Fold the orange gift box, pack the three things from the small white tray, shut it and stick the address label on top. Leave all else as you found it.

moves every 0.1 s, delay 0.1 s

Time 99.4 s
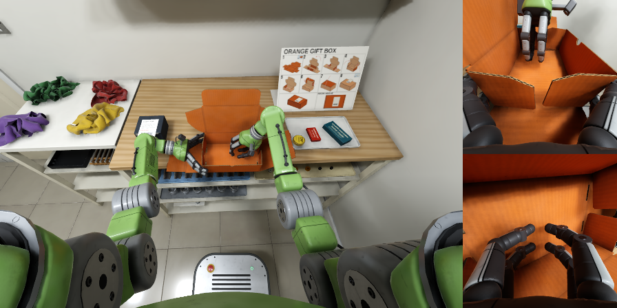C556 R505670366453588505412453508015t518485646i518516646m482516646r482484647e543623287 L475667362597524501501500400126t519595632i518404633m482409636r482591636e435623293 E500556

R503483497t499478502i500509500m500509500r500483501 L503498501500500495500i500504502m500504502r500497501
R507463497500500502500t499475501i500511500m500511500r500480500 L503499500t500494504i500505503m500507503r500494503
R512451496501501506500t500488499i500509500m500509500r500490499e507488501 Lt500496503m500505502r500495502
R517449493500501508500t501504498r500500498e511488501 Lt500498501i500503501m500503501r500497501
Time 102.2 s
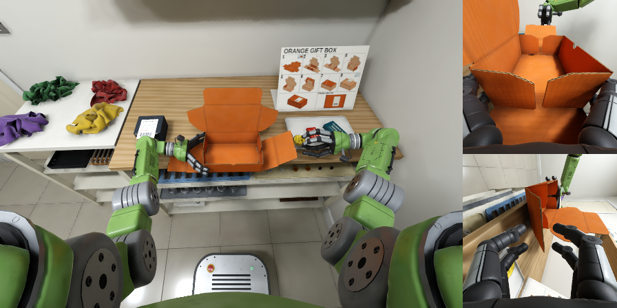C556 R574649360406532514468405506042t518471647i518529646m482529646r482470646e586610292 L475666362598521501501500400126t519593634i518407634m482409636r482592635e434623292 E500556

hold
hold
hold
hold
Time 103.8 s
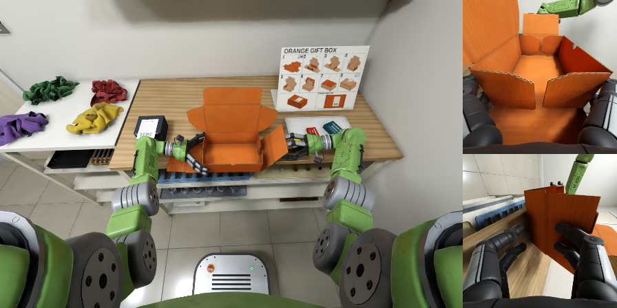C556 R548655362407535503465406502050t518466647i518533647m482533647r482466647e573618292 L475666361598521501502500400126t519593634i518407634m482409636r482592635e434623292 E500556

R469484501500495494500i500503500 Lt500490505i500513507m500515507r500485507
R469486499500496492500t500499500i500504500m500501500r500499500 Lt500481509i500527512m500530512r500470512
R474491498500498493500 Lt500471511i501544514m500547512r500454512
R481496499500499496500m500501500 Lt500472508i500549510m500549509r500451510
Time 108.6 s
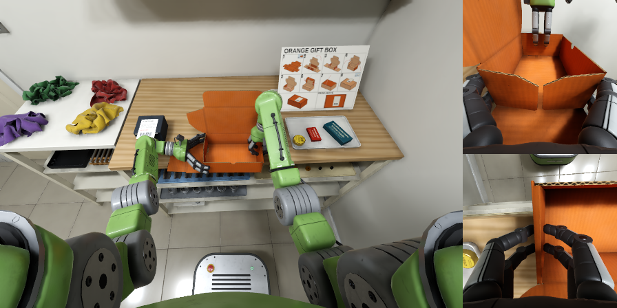C556 R530661362501600500400501499006t518489644i518511643m482510643r482489643e541620289 L475666362598521501502500400126t519586638i518415638m482416639r482587637e434622292 E500556

R502497499500500515500t500509497i500488496m500489496r500516494
R503497499499500519500i500487495m500487495r500516493
R503497499499500518500t500509497i500485494m500485494r500517493 Li500502501r500499501
R502498499500500511500t500509496i500483492m500483492r500517492 Lt500499501r500498501
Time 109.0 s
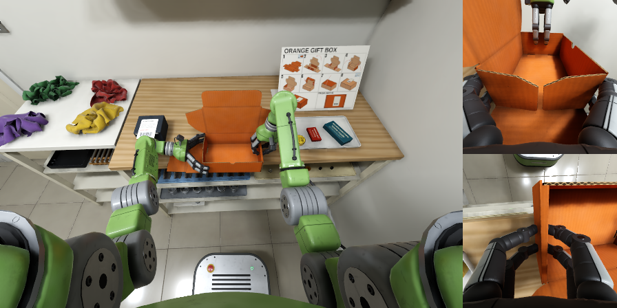C556 R530660362477597499403477500004t518491643i518511645m482511644r482491643e546619288 L475666362598521502502500400126t519587637i518414637m482415638r482588636e435622292 E500556

R500499499501499502500t500510496i500481491m500481491r500518492 Lm500501501
R498499499500499493500t500510495i500480489m500480489r500518491 Lt500498501i500502502
R497499499500500486500t500511495i500479489m500479489r500520491 Li500503502r500498502
R497500499501500483500t500512494i500478488m500478488r500521489 Lt500498501m500502501r500498502
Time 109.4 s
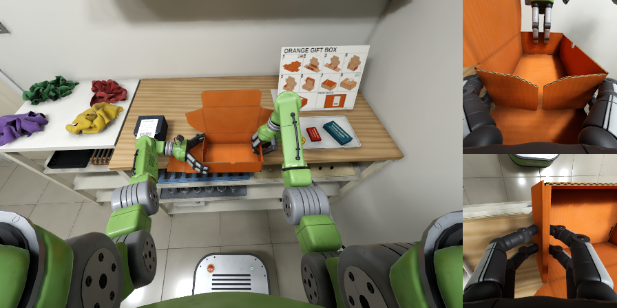C556 R530660362485599500401485499004t518491644i518511644m482511644r482491643e545619288 L475666362598521502502500400126t519586637i518413638m482414638r482588637e434622292 E500556

R497500498501500484500t500513493i500477488m500478488r500522488
R498499498500500490500t500514492i500477487m500477487r500524486 Li500504502r500497501
R499499499500500496500 Lm500502501
Rt500516491i500476487m500476487r500526485
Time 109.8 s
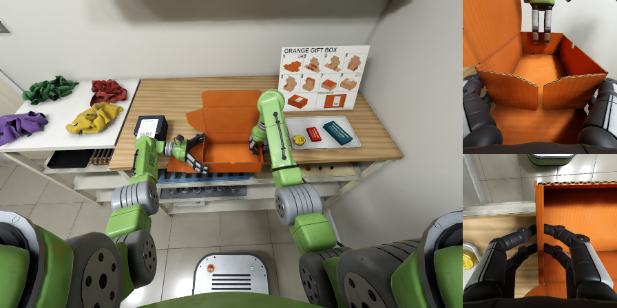C556 R529661362499600500400499499003t518490644i518510644m482510643r482491644e541619289 L475666362598521501501500400126t519586637i518414638m482415638r482588637e435622292 E500556

Rt500517491i500475486m500475486r500527484 Li500504502r500497502
Rt500513494i500482491m500482491r500520490
Rt500504499i500494498m500494498r500506498
Rt500499500i500501500m500501500r500499500 Lm500502501r500496502
Rt500499500i500501500m500501500r500499500 Lt500498501
Rt500499499i500502500m500502500r500499499 Lm500503501
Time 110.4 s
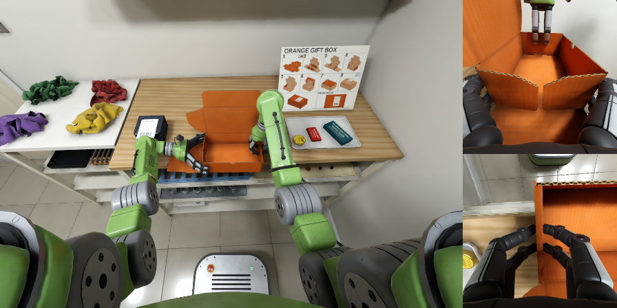C556 R529661362500600500400500499006t518488645i518511644m482511644r482488645e541619289 L475666362598521502502500400126t519586637i518415638m482415638r482587637e435622292 E500556

Rt500499499i500502499m500502499r500499499 Lr500496502
Rt500498499i500503499m500503499r500498499 Li500504503
Rt500498499
hold
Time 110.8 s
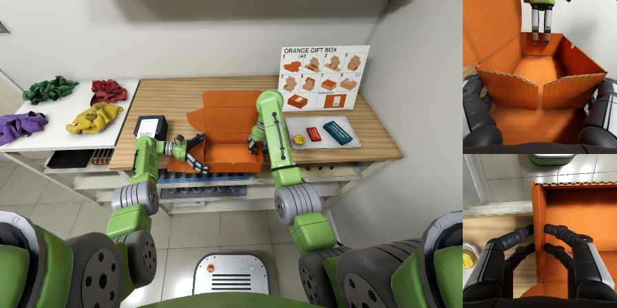C556 R529661362500600500400500499014t518485644i518515644m482515644r482485644e541619289 L475666362598521501502500400126t519586637i518414638m482415638r482587637e435622292 E500556

Li500505502
Ri500499500m500499500
Rt500501500r500502499
Ri500498500
R501499499m500498500 Lr500496502
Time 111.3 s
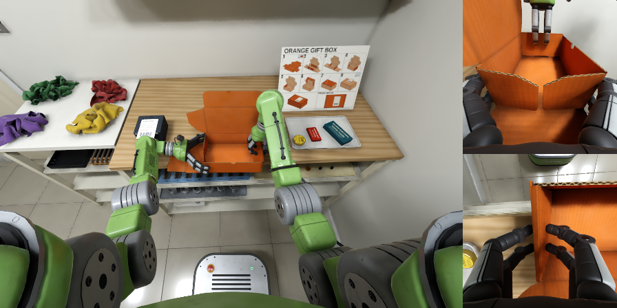C556 R529661362500600500400500499016t518484644i518517644m482517644r482485644e541619289 L475666362598521501502500400126t519586637i518415638m482415638r482587637e435622292 E500556

R501498498502499500500i500497500
R501497497509496500500m500497500r500502500
R500495495516492501500i500496499
R499494494519491502500m500497499
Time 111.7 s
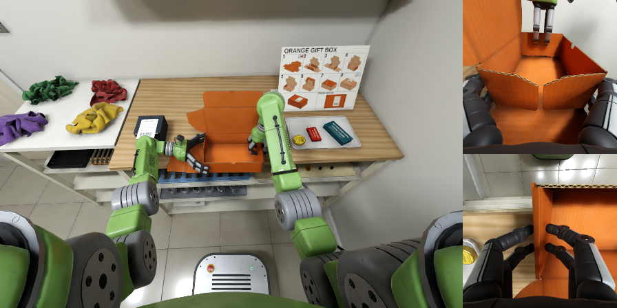C556 R529659362499599512400500493016t518485644i518517645m482515644r482484645e542624282 L475666362598521501502500400126t519586637i518415638m482416638r482587637e435622292 E500556

R499494494520491502500m500499499
R500495495520490503500i500495498r500505498 Lm500501501r500495502
R500495495520490503500m500501500r500506498
R500495495519490504500i500495498r500508497
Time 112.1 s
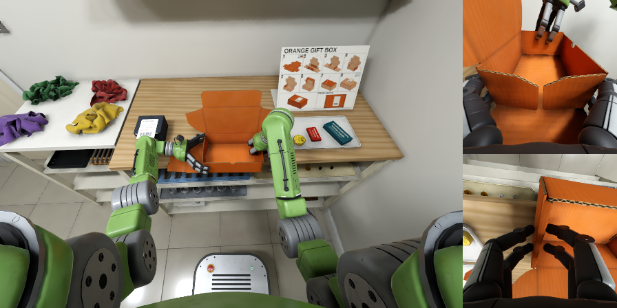C556 R529657361492592539402500480015t518485644i518516644m482514643r482481646e544634268 L475666362598521501501500400126t519586637i518415638m482415638r482587637e435622293 E500556

R499495495519490505500i500495498r500509496
R499495495519490506500r500510496 L501499499500500500500m500502502r500496503
R500495495519490506500i500495499r500511496 Lt499498502
R500496495520490507500r500512495 Lm500502501
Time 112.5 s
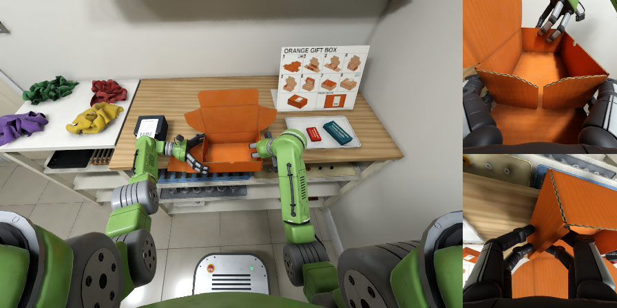C556 R528655360478577560406500466014t518485644i518515644m482514643r482480646e547640253 L475666362598521501501500400126t518587637i518415638m482415639r482587637e434622293 E500556

R499497496518491507500t500497503i500504503m500503503r500502500 Lt500498502
R499498497511495505500t500499503i500506503m500502503r500499501
R499499498504498502500t500500502i500506502m500500503r500499501 Lt501496502
Rt500504500m500497501
